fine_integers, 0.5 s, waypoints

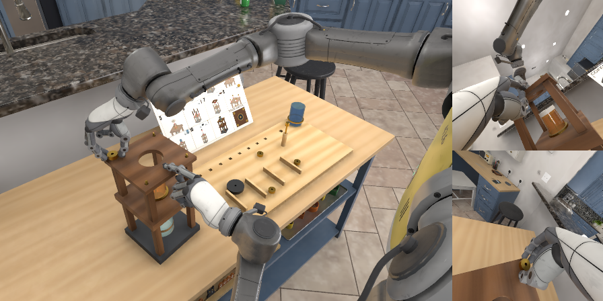R 731 127 321, 1 -1 -100, 78 63 0, 23, tips 15 30 134, 25 70 135, 7 70 135, -11 43 71. L 569 90 252, 87 6 -49, -49 -4 -87, 0, tips 27 -85 102, 31 -118 131, 5 -44 70, -11 -40 63. Base. Camera 186 463 836, 42 -64 -65, -83 -56 2
73076,12745,32129,13486,28281,-58,2347,1524,3017,13375,2522,6979,13531,670,6990,13499,-1074,4332,7135,56915,9017,25186,-16247,15097,-8915,0,2720,-8508,10163,3106,-11784,13141,541,-4354,7002,-1075,-4026,6334,0,0,0

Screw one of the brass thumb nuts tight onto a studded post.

73042,12744,32229,21432,23003,-64,0,1948,6949,11788,2235,4687,12651,604,5320,12891,-1073,4360,6540,56974,9075,24710,-16293,15213,-8730,0,2752,-8522,10195,2942,-9830,13618,553,-4336,6882,-1079,-4032,6371,0,-11,-6
